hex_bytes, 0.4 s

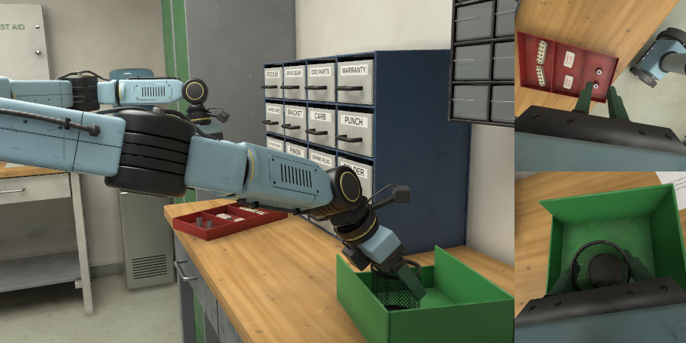R 228 341 769, 58 80 18, 31 -1 -95, 79. L -148 239 1316, 8 99 -10, -74 0 -67, 27. Camera 420, -1 19 98, 100 4 0

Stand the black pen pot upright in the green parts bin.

7D97FA82E8008008005D7800800800800800800C0A
